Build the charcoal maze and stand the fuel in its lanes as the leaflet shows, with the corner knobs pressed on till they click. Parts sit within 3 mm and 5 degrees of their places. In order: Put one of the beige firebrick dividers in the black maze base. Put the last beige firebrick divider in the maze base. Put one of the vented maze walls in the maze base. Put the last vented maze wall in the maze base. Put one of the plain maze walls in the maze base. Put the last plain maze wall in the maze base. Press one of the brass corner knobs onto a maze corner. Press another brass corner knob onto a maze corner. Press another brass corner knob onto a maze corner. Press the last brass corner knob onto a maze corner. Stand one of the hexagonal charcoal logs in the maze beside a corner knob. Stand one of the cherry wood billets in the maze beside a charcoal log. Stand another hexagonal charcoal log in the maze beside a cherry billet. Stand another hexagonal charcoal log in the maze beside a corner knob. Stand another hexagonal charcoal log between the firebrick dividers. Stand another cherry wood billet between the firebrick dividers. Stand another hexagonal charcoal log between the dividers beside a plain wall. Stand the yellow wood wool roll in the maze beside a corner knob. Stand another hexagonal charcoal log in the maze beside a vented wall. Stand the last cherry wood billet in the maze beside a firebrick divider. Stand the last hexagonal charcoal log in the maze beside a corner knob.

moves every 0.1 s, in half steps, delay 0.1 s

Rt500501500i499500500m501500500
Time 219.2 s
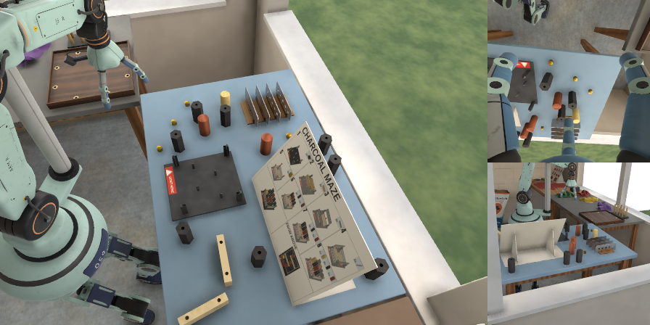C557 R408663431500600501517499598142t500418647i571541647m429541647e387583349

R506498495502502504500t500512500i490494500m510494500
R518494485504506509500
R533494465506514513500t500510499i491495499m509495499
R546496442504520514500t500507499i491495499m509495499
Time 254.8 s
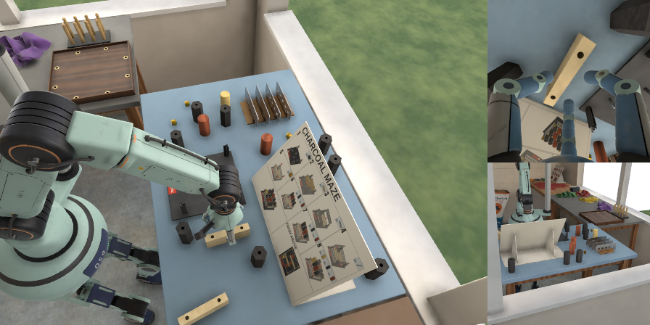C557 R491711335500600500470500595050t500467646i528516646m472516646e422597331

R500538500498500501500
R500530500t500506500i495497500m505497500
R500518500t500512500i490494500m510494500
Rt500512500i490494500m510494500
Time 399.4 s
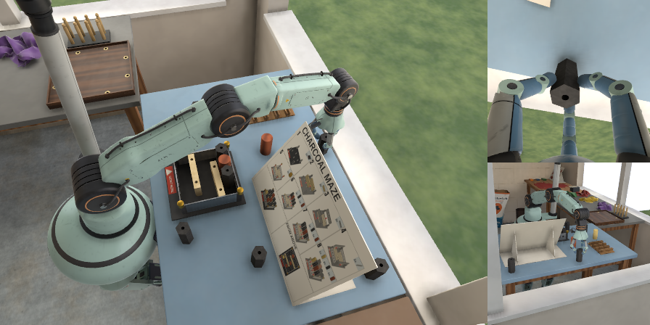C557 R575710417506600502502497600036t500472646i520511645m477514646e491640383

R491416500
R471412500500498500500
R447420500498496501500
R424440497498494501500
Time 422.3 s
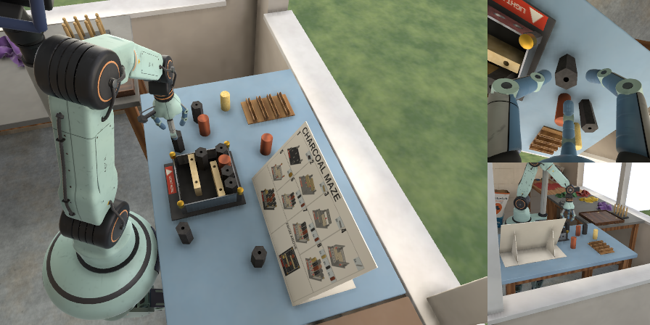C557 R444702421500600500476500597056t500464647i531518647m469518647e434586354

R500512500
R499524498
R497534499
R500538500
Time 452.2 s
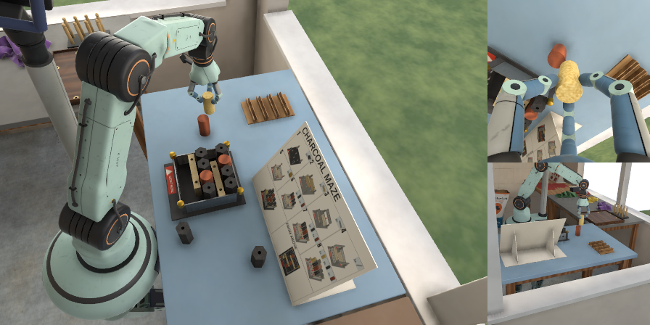C557 R472686440501600501593498537033t500475646i522512646m479512646e443594366

R454498398498498501500
R455496400498498501500
R454496398
R455496400498498501500
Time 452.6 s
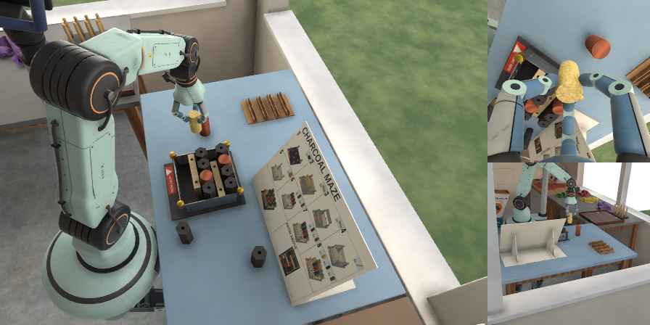C557 R462686418502600501592498539033t500475646i522512646m479512646e436585347

R454498404
R459500415498498501500
R473512440
R485524467496498502500
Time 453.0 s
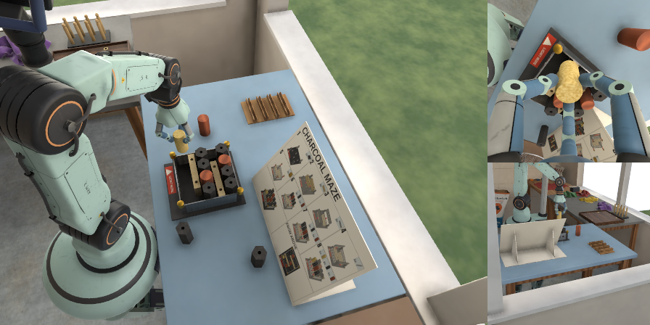C557 R453686398502600501592498540033t500475646i522512646m479512646e428581328

R495518489
R499506498
hold
R500500500
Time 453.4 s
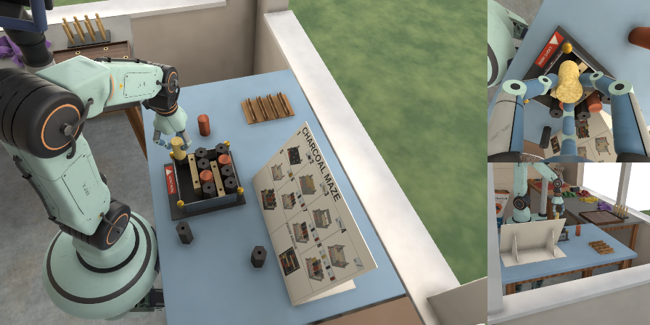C557 R452689396501600500591499541033t500475646i522512646m479512646e427581326

hold
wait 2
R501500502
hold
hold
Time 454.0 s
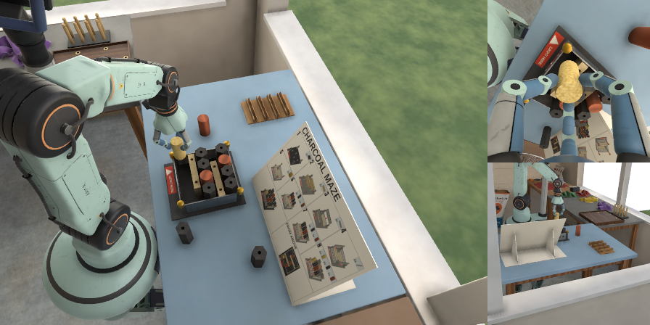C557 R452689396501600500591499541033t500475646i522512646m479512646e427581327

hold
R497502499
R497508499502500499500
R497516499
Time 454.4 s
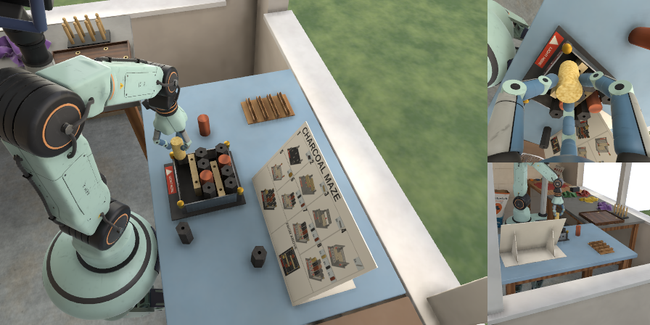C557 R452690396501600500591499541033t500475646i522512646m479512646e427581327

R499522498t500510496i489493495m512493494
R500530500
R500538500
R500550500
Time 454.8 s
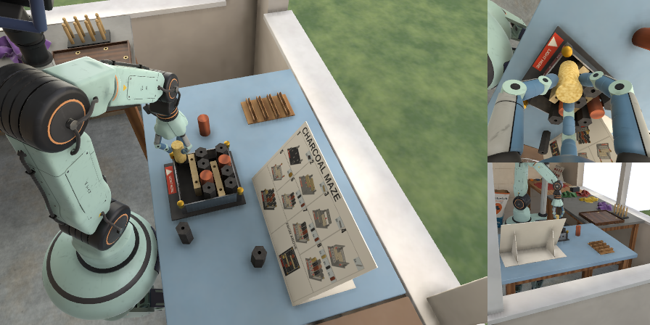C557 R452695396501600500591499541033t500475646i522512646m480512646e428581329

R500556500
R500552500
R499546498
R499532498
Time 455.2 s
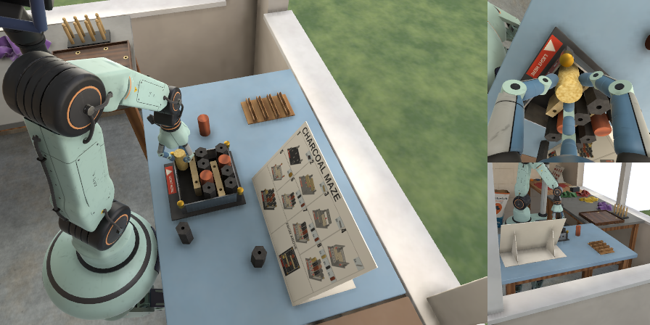C557 R452706396501600500591499541033t500475646i522511646m480512646e432582337

R499522498
R500510500
hold
hold
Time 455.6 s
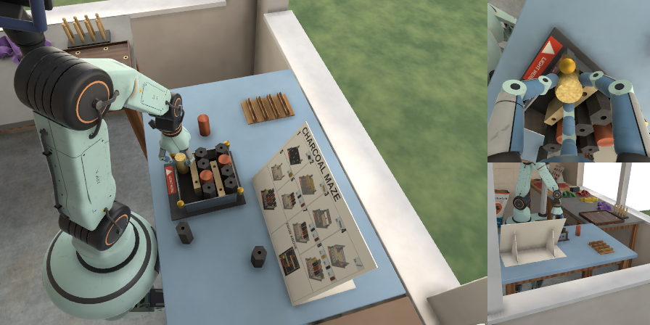C557 R452711396501600500591499541033t500475646i522511646m480512646e434583341

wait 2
R501504502501500502500
R501506502t500507497i491495496m508494496
Rt500503499i497498499m503498499
Rt500499500i501501500m499501500
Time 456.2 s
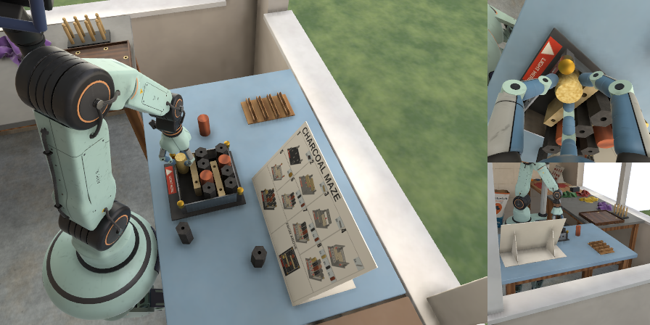C557 R452711396501600501591499541033t500475646i522511646m479512646e434583342

Rt500497500i503502500m498502500
Rt500496500i503502500m497502500
hold
Rm497501500
Ri502501500m498501500
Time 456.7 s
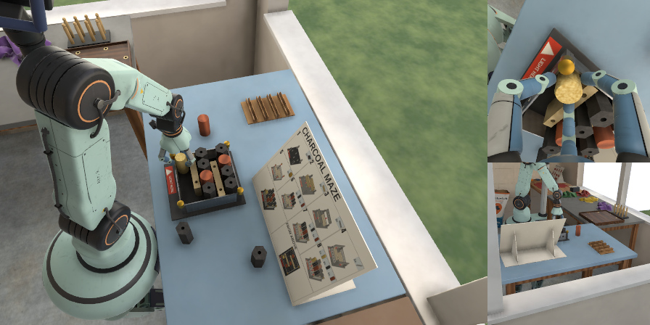C557 R452711396501600501591499541041t500471646i525513646m476514646e434583342

R500498500
R500486500i501500500
R500472500i500501500
R500456500t500499500m499501500
R500448500i500501501
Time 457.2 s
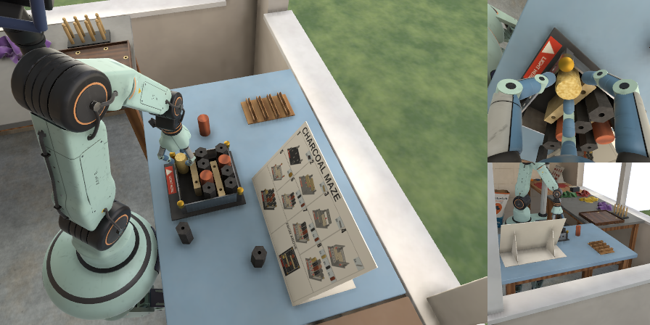C557 R452708396501600501591499541043t500471646i526514646m474515646e433583339

R500452500t500499501
R500464500498500501500
R500482500
hold
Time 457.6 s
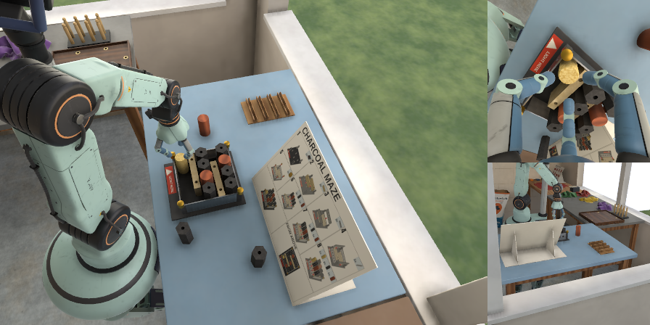C557 R452698396501600501591499541045t500469647i527515647m474516646e429581332

R501500502
hold
B499500500
B490502500
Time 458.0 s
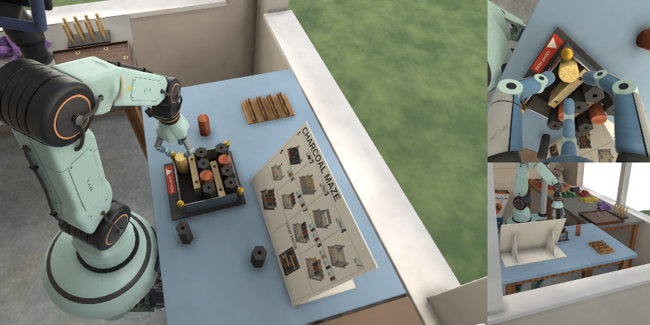C557 R452698396500600500591500541045t500469647i527515647m473516646e429581332

B476504500
B461506500
B454507500
B457506500
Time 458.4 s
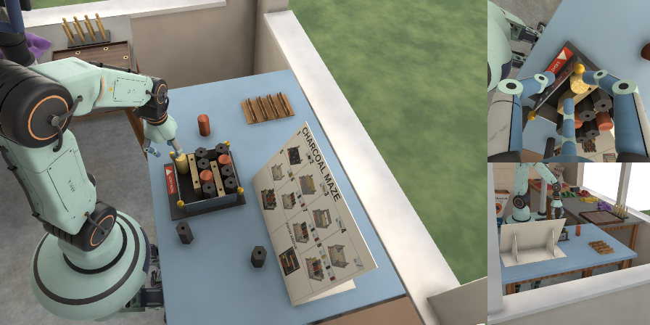C557 R440698395500600500591500541045t500469647i526515647m473516646e420581331

B469505500
B486502500
hold
hold
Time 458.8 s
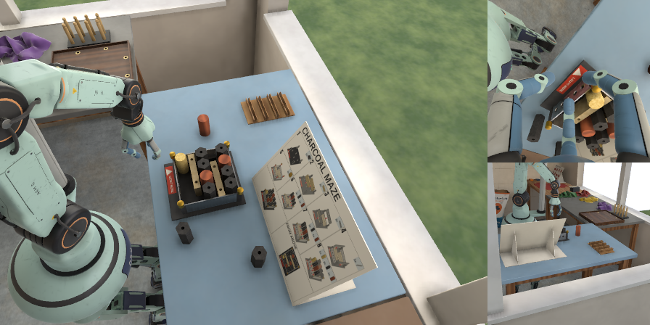C557 R428698394501600500591499541045t500469647i526515647m473516646e406581330

hold
hold
hold
hold
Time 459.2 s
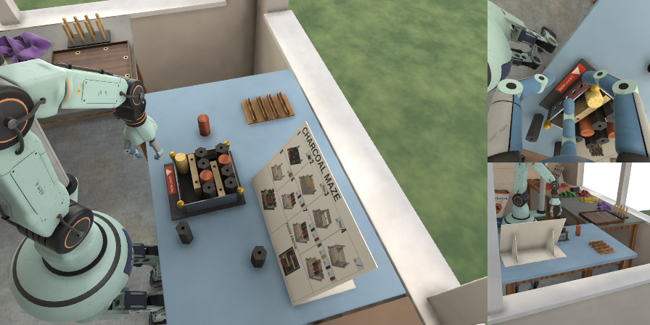C557 R429698394500600500591500541045t500469647i526515647m473516646e407581330

R510500482500504500500t500495500i504503500m496502501
R518500463500508500500i505503500
R533500437500514500500m496502500
R543500415500518500500
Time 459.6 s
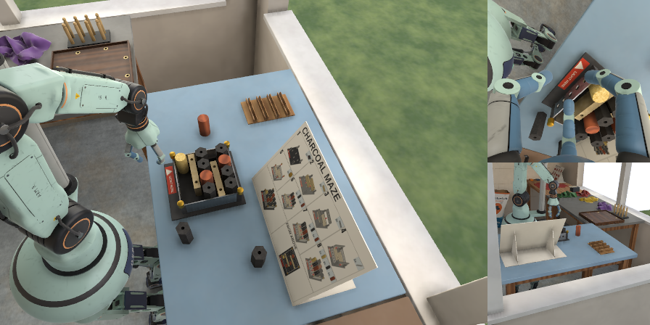C557 R432698389500600500593500537053t500465647i530517647m471517647e406581328

R548498403500520500500
R551498400498522501500
R551500400497522499500
R551500400497522499500
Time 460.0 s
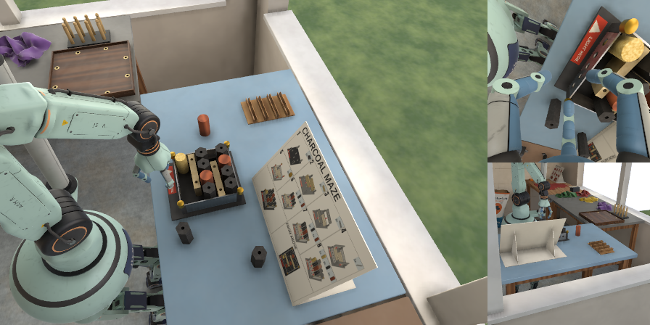C557 R442698368499600501598500522056t500464647i531518647m469518646e397580320

R551500400497522499500
R552500397497522499500
R549500401497522499500
R544502412497520499500
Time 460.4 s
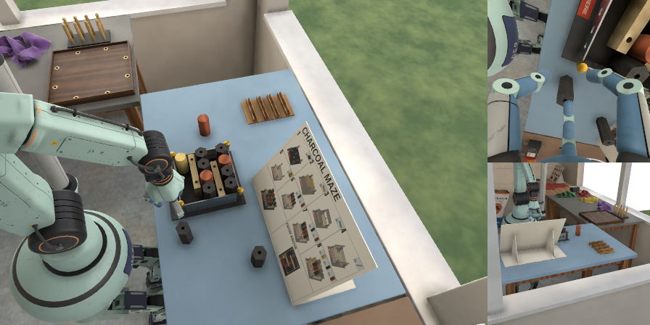C557 R453698347500600502600500506056t500464647i531518647m469518646e391580322

R531514438496514500500
R517526466
R508520488497502499500
R503506497
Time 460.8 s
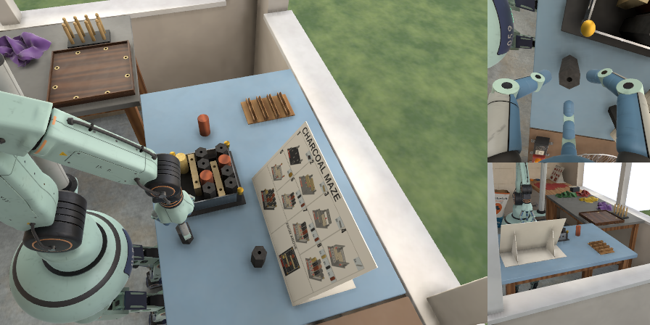C557 R459701335499600500600501498056t500464647i531518647m469518646e396580327

hold
R500500500
hold
hold
hold
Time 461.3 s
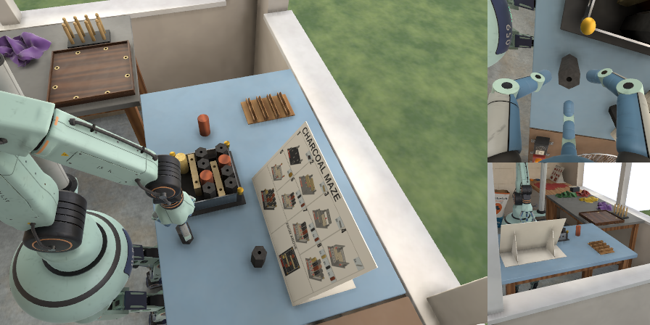C557 R459701335500600500600500497056t500464647i531518647m469518646e396580327

R501500497
hold
R500500500
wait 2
R497512499
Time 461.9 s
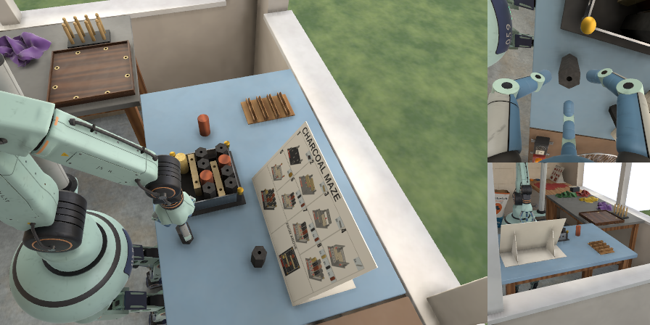C557 R459701335500600500600500497056t500464647i531518647m469518646e396580327

R495526498499502498500
R496536500
R497540499
R499538498
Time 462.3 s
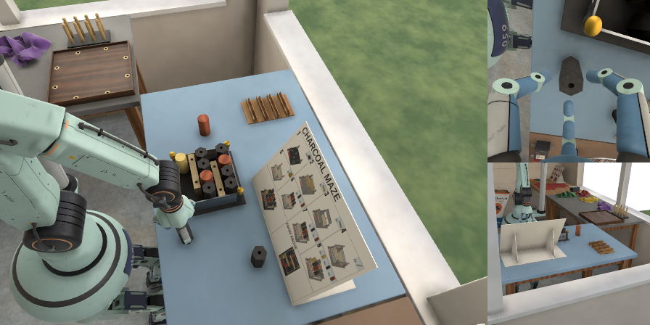C557 R458707335500600500600500496056t500464647i531518647m469518646e400580328

R500532500
R498518501
hold
hold
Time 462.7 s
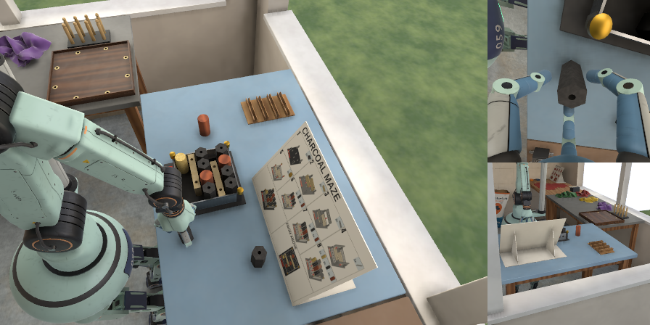C557 R458713335500600500600500496056t500464647i531518647m469518646e406581328

Rt500507500i494497500m505497500
Rt500513500i489494500m510494500
Rt500513500i489494500m510494500
Rt500506500i494496500m509495500
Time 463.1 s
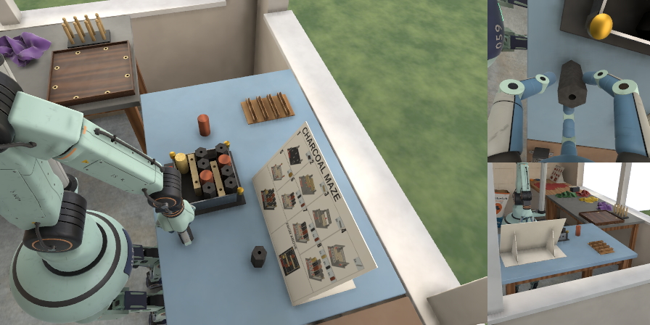C557 R458713335501600500600499497041t500474647i525515647m474515647e406581328

Rt500501499i497498499m502499499
Rt500504498i492496496m507497497
Rt500508496i486494494m511494495
Rt500510496i485493494m514493494
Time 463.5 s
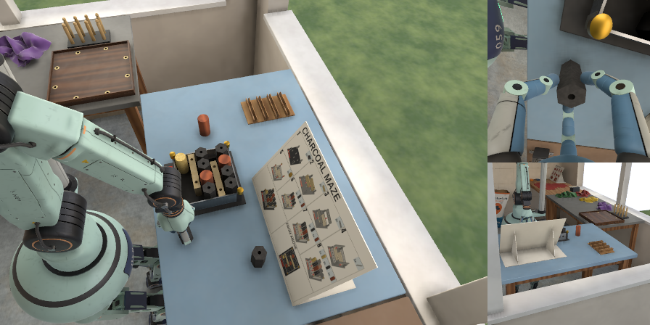C557 R458713335501600500600499497037t500477647i524513647m475513647e406581328

R502496499
R502484499t500508497
R500466500
R499440503
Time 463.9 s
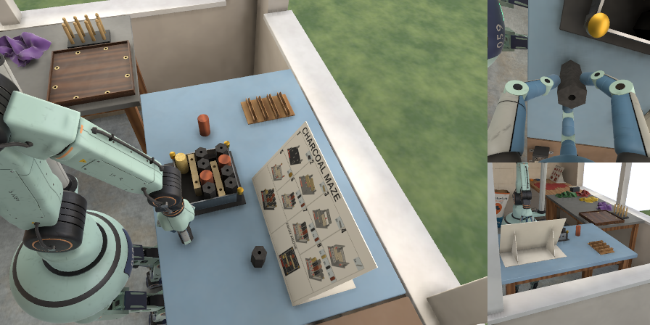C557 R459710334501600500600499497035t500478646i524513647m475513647e405581328

R500418509
R497412528501504502500
R495420548501508502500
R494440573501510502500
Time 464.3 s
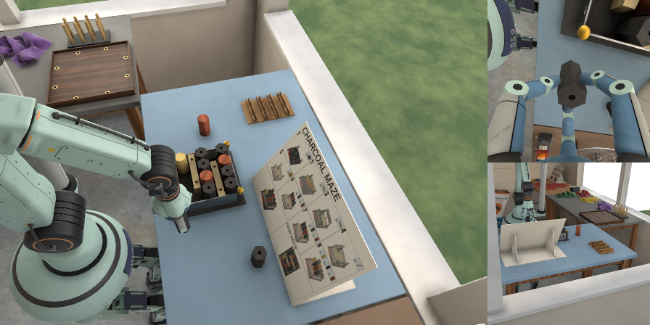C557 R458694339501600500600499495035t500478646i524513647m475513647e391580326

R491460592501512502500
R491478601501514502500i486495494m514495494
R490490603501516502500
R491494605501516502500
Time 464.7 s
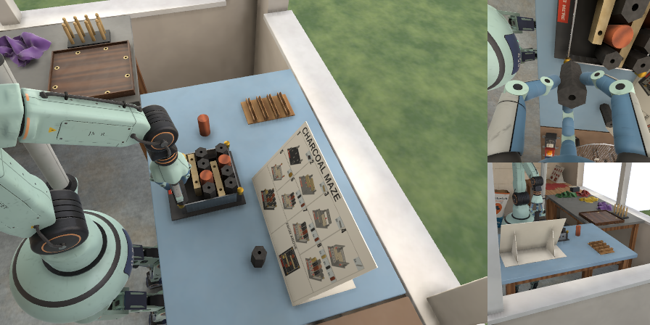C557 R456686358500600500599500485035t500478646i524513647m476513646e390580320

R490496603503514501500
R490496599503512501500
R491500586503512501500
R493512558503508501500
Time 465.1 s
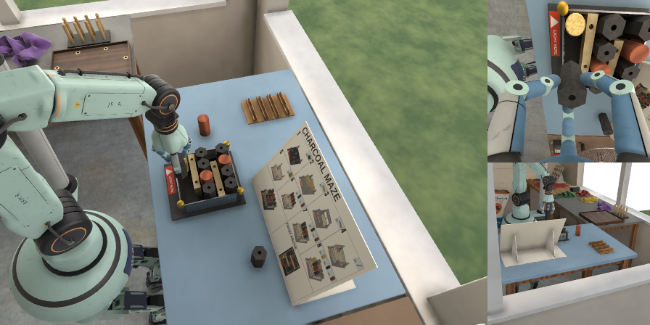C557 R454684379500600500597500475035t500478646i524513646m476513646e401580324

R496524530503504501500
R499518512
hold
hold
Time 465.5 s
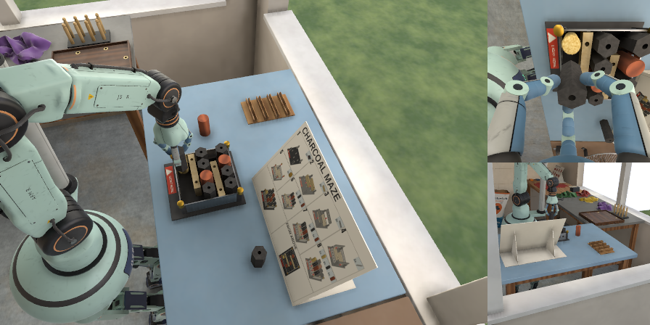C557 R453688385499600500596501473035t500478646i524513646m476513646e406581328

R498504501501502497500
R498508501500502496500i485496495m515495495
R498514501
R498524501
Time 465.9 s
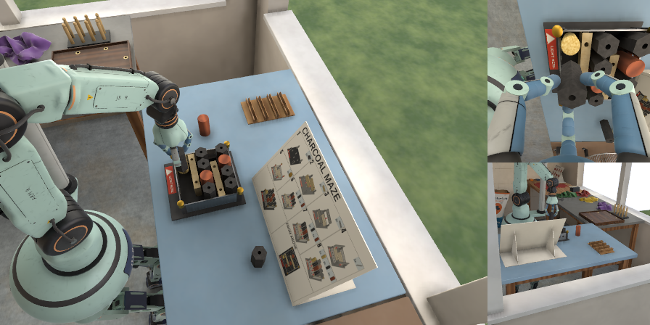C557 R453689385501600501596499472035t500478646i523513647m476513646e405581328

R500534500
R500540500
R500550500
R500556500
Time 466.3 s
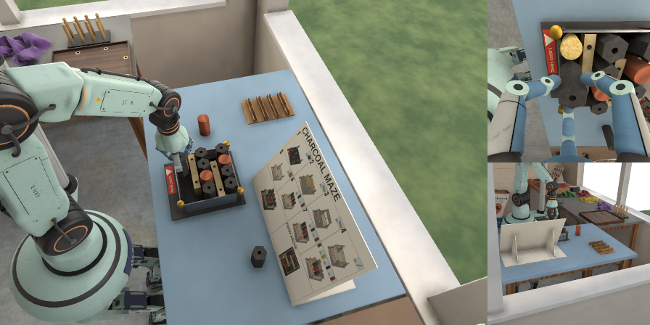C557 R453697385501600501596499472035t500479646i523514647m475513646e408582331

R500554500
R499548498
R499536498
R499524498
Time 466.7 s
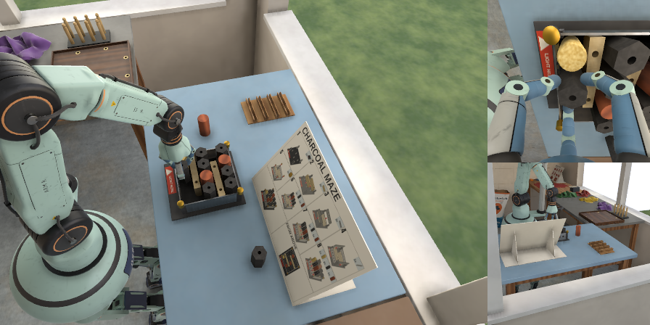C557 R453708385501600500596499472035t500479646i523514647m475513646e414583337

R500510500t500506498i485495494m516495494
hold
hold
R500502500
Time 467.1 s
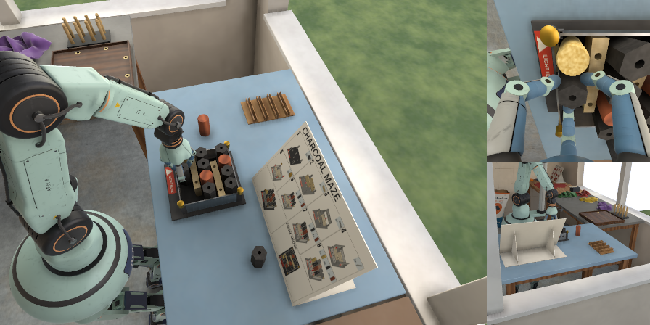C557 R453710385501600501596499472035t500479646i523514647m476514646e416584339

R498504501497500499500t500504498i489496496m512497496
Rt500501500i496499499m504499499
Rt500499500i501500500m499500500
Rt500497500i502501500m497501500
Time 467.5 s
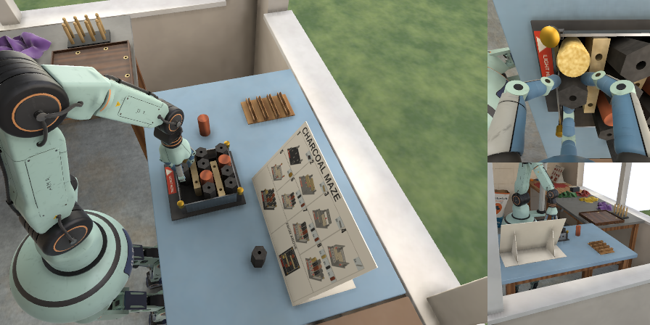C557 R453711385501600499596498472036t500478646i524514647m475514647e416584340

Rt500495500i504502500m496502500
Rt500490501i505504500m494504500
Ri504503500m498502500
Rt500495500i501501500
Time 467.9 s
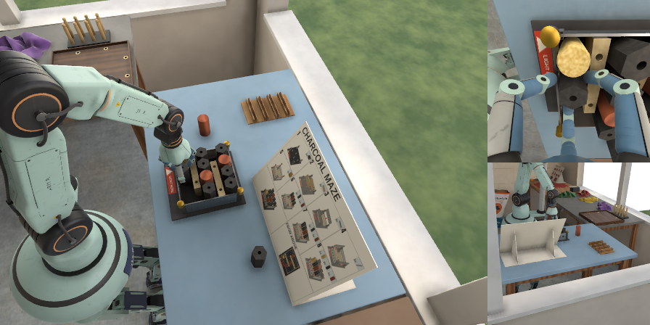C557 R453711385501600499596498472049t500470647i529517647m470517647e416584340

R502498499t500498500m502499500
R502484499
R501466502
R501446506i499499500
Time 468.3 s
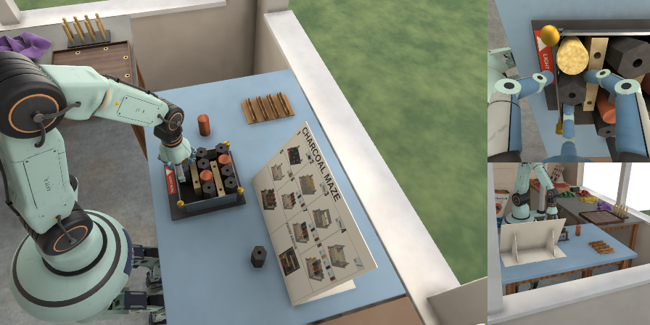C557 R453708385501600500596498472050t500467647i529517647m471516647e415584339

R505436515500498500500t500498500i501500500m499501500
R512450541500496500500
R519474571500496500500
R524494592499496503500
